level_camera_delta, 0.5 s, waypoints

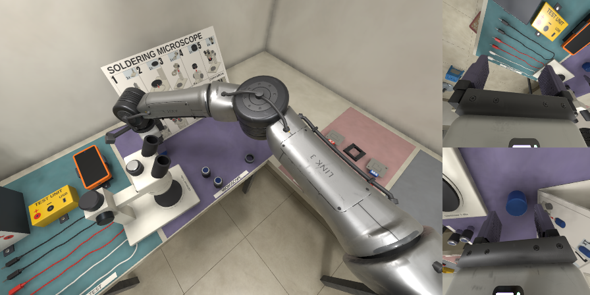R -229 499 325, 0 100 -1, -62 1 79, 62. L -542 324 13, 0 100 0, 52 0 85, 94. Base. Camera 578, 0 85 53, 100 0 0

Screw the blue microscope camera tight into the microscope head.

R501541502500499501500 L500500500500500500500
